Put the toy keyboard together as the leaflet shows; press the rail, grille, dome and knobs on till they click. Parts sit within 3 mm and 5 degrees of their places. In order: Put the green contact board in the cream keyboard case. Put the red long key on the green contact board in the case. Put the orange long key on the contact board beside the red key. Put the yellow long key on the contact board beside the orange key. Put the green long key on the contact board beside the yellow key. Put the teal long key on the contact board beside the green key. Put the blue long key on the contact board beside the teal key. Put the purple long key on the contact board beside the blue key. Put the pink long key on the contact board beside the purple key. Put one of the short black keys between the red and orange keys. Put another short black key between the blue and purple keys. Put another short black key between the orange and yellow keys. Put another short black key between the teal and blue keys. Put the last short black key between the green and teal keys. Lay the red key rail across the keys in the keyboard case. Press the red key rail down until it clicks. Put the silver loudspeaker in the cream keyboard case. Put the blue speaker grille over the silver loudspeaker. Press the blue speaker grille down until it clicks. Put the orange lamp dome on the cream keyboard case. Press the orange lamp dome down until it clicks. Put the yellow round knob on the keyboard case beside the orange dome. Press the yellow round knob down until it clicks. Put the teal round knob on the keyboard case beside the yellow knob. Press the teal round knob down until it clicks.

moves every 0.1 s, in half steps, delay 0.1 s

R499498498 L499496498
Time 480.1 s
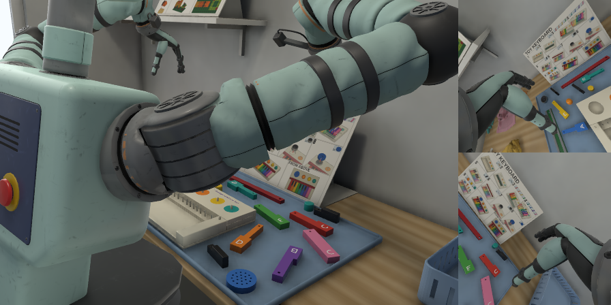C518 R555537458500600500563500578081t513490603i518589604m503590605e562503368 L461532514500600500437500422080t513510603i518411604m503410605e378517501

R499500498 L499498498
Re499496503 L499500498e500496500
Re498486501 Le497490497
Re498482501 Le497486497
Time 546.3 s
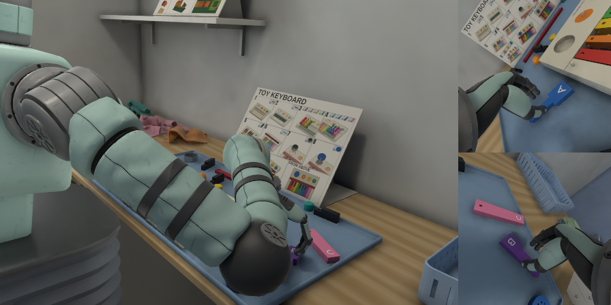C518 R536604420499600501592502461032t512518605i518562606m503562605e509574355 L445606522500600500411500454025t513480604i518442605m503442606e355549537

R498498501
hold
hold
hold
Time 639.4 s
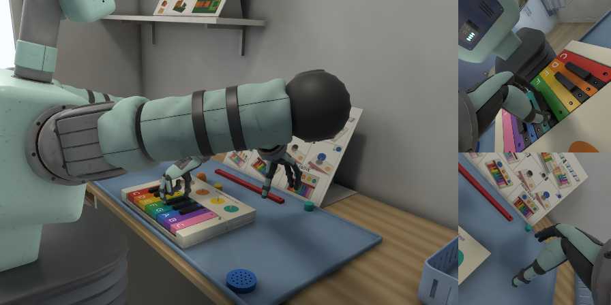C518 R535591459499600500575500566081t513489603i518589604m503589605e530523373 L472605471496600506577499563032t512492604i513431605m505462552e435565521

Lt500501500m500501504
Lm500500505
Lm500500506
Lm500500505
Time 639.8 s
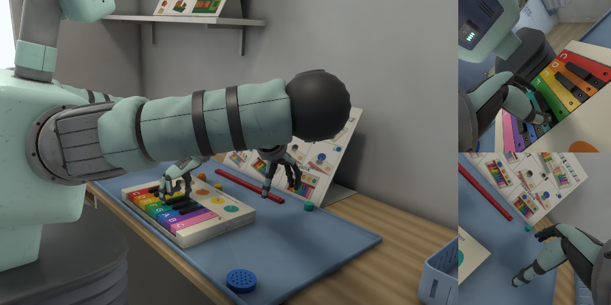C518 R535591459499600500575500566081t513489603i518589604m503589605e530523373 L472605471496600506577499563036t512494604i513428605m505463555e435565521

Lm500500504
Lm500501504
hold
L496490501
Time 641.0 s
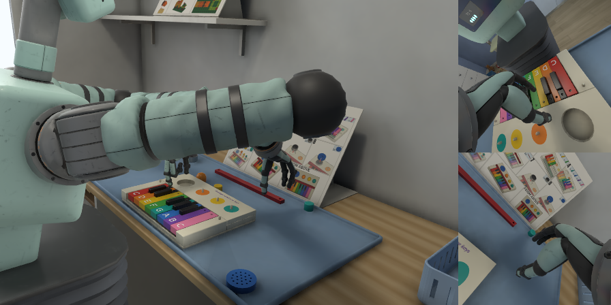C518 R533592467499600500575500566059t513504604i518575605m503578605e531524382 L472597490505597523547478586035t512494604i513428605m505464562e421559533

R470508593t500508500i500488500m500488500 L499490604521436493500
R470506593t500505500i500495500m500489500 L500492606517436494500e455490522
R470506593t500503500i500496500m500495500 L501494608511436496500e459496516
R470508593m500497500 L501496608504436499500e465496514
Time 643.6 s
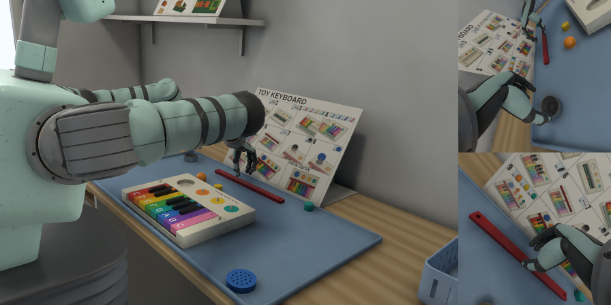C518 R517606524500600500575500566029t513519604i518560605m504560605e509542436 L472602574500600500406500534035t512494604i513428605m505464562e390563544

R497528497
R497532499
R499526498
R501514496
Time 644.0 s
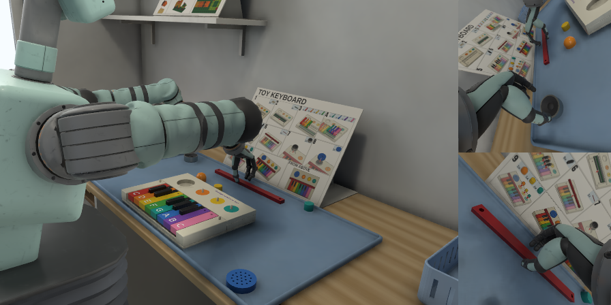C518 R516612524500600500575500566029t513519604i518560605m504560605e508545437 L472602574500600500406500534035t512494604i513428605m505464562e390563544

hold
R499496496
Rt500503500i500497500m500497500
Rt500505500i500495500m500495500
Ri500495500
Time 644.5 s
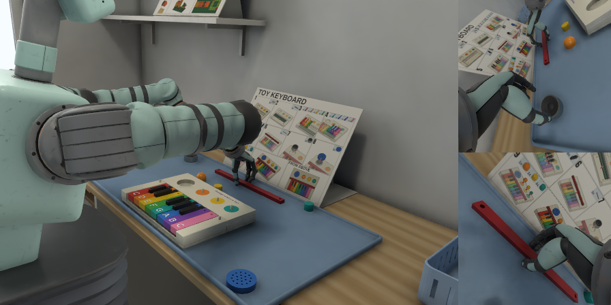C518 R516613524500600500575500566028t513519604i518560605m504560605e508546437 L472602574500600500406500534035t512494604i513428605m505464562e390563544

Rt500504500i500495500m500495500
Rt500504500i500495500m500495500
Rt500504500i500495500m500495500
Rt500502500i500494500m500495500
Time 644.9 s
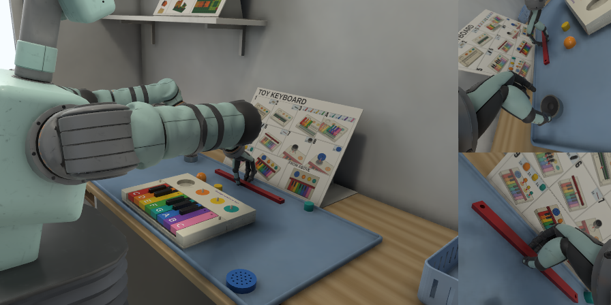C518 R516613524500600500575500566017t513524604i518554605m504554605e508546437 L472602574500600500406500534035t512494604i513428605m505464562e390563544

Rt500503499i500498499m500499499
Rt500509498i499496498m500499499
Rt501515495i499494497m500498498
R499494496i499492497m500497498
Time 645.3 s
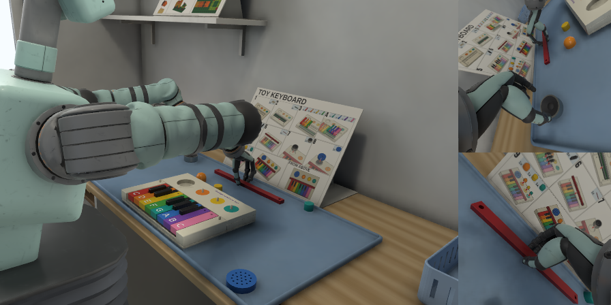C518 R516613524500600500575500566015t513524605i518551605m503552605e508546437 L472602574500600500406500534035t512494604i513428605m505464562e390563544

R499476496t501514496i500491497m500495498
R499454496t501512496i500490497m500494498e500474500
R495432491e505458496
R485420482e511450488
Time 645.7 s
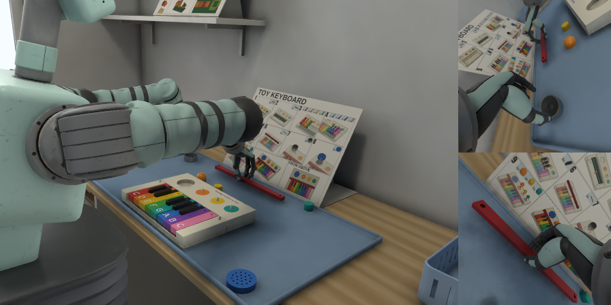C518 R516609524500600500575500566013t513526604i518552605m503552605e509543437 L472602574500600500406500534035t512494604i513428605m505464562e390562544

R465442459
R445472436
R434490423
R433496421498502501500
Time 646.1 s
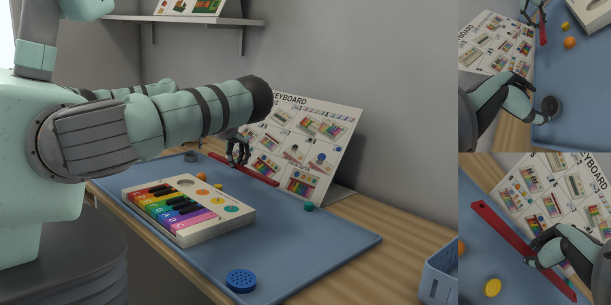C518 R509597516501600500575499566013t513525604i518551605m503552605e513532431 L472602574500600500406500534035t512494604i513428605m505464562e390562544

R431498422
R429496423e502470489
R431498422e499468492
R432498424
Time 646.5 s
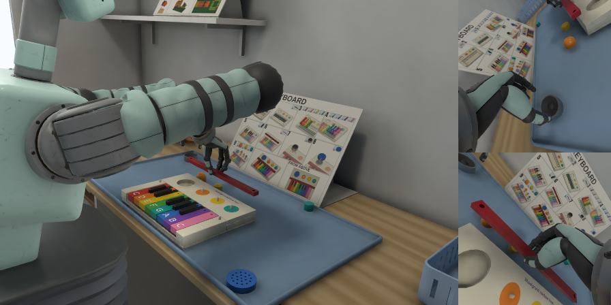C518 R494597500501600501576499565013t513525604i518551605m503552605e516525427 L472602574500600500406500534035t512494604i513428605m505464562e390562544

R434498425
R438498430
R452504445
R469508464498502501500
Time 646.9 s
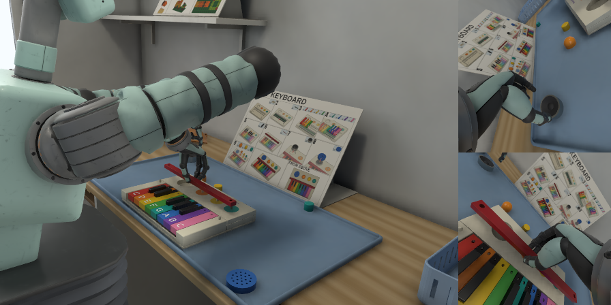C518 R480597484501600501576499565013t513525604i518551605m503552605e514519427 L472602574500600500406500534035t512494604i513428605m505464562e390563544

R485504482
R496500493
hold
hold
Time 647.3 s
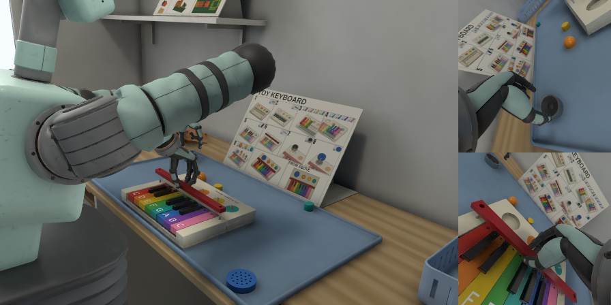C518 R476598480500600500576500565013t513525604i518551605m503552605e512518429 L472602574500600500406500534035t512494604i513428605m505464562e390563544

hold
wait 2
R497498499
hold
hold
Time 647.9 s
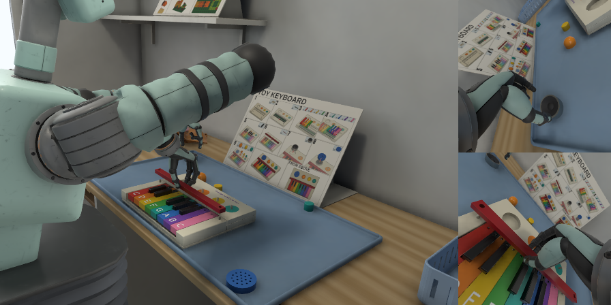C518 R476599480500600500576500565013t513525604i518551605m503552605e512518429 L472602574500600500406500534035t512494604i513428605m505464562e390563544

hold
R499504498
R502512499497500499500
R502514499
R499510498499500498500
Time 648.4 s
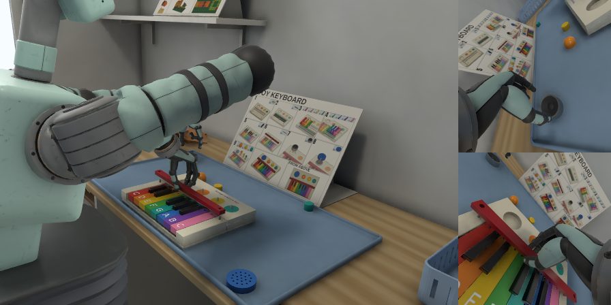C518 R476600480501600499576500565013t513525604i518551605m503552605e511520430 L472602574500600500406500534035t512494604i513428605m505464562e390563544

R499506498
R499504498
R499504498
R499504496
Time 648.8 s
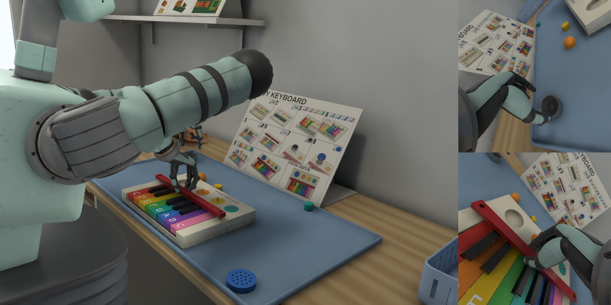C518 R476602481502600498576500565013t513525604i518551605m503552605e511521431 L472602574500600500406500534035t512494604i513428605m505464562e390563544

R499502496
hold
hold
R501500497t502515495
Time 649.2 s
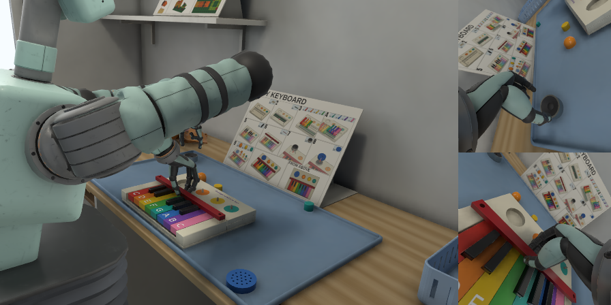C518 R476604481501600498576500565013t513525604i518551605m503552605e511522431 L472602574500600500406500534035t512494604i513428605m505464562e390563544

R501502497499500498500t502512497i499493498m500496499
Rt500504499i500497499m500499499
Rt500499500i500501500m500501500
Rt500499500
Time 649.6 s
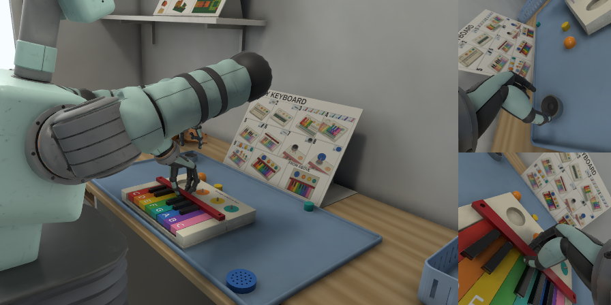C518 R476604481502600498576500565014t513525604i518551605m503552605e511522431 L472602574500600500406500534035t512494604i513428605m505464562e390563544

Rt500498500i500502500m500502500
Rt500498500i500502500m500503500
Rt500497500i500503500m500503500
hold
Rt500499500i500503500m500502500
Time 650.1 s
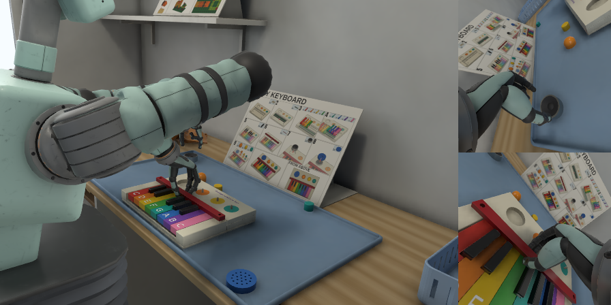C518 R476604481502600498576500565020t513522604i518554605m503555605e511522431 L472602574500600500406500534035t512494604i513428605m505464562e390563544

Rm500502500
R499496498i500502500
R499488498
R501478496t500503500i500497500m500497500
R509480482503500503500t500505500i500495500m500495500
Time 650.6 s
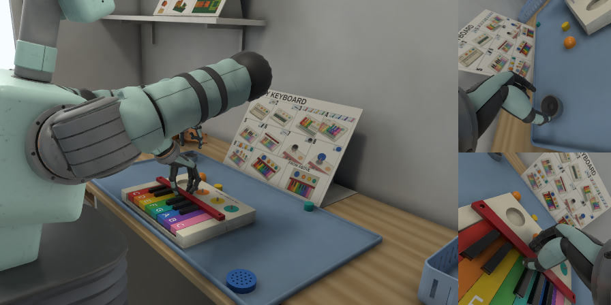C518 R476604481502600498576500565024t513521604i518557605m503557605e511522431 L472602574500600500406500534035t512494604i513428605m505464562e390563544

R518486471504502505500t500505500i500495500
R513492477503502503500t500504500i500495500m500495500
Rt500504500i500495500m500495500
Rt500504500i500494500m500495500
